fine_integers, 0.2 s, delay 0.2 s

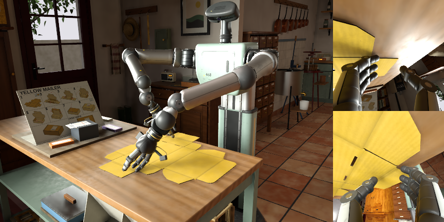R 363 -141 29, -39 37 -85, -70 -71 2, 50, tips 0 -35 145, 23 36 147, 0 33 147, -23 33 147. L 780 2 37, 40 -46 -79, 91 30 29, 50, tips 0 35 145, 23 -30 146, 0 -33 146, -23 -33 146. Base. Camera 1420 765 510, -72 -64 -25, -66 75 -3
36264,-14086,2942,-26245,10894,7695,4994,0,-3460,14491,2303,3577,14700,0,3305,14652,-2303,3305,14652,78036,193,3721,15468,19507,-1518,5020,0,3532,14480,2303,-2951,14640,0,-3257,14638,-2303,-3279,14649,0,0,0

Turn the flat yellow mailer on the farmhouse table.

38252,-16641,2722,-26047,10651,7374,4949,0,-3448,14497,2303,3337,14717,0,3329,14654,-2303,3330,14654,76800,2747,3408,16127,19143,-1989,5014,0,3569,14495,2303,-3651,14739,0,-3301,14632,-2303,-3320,14637,14,-2,1
